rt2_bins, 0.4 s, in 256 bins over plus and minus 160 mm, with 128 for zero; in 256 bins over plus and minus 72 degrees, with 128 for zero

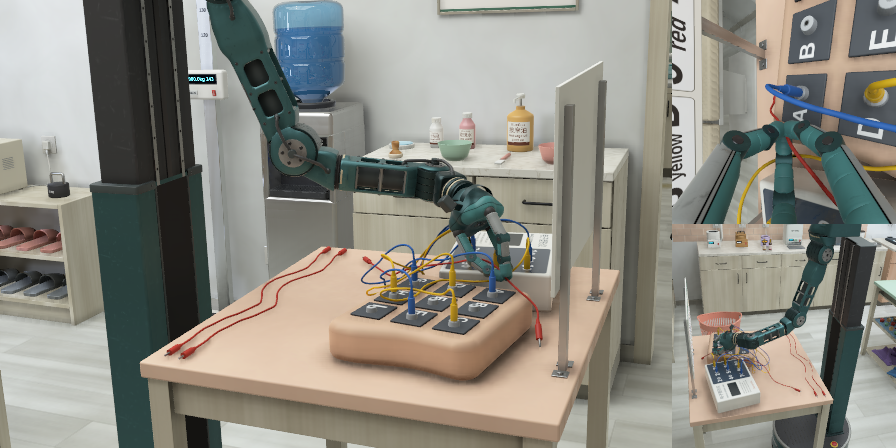R 595 -20 100, 53 -44 -73, -56 47 -69, 0, tips 0 -7 154, 6 3 154, -7 4 155. Base. Camera 912 -1449 552, -39 89 -24, 92 39 -4

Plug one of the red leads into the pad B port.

0 127 128 149 128 128 128 231 128 128 128 128 128 128 128 128 128 128 128 128
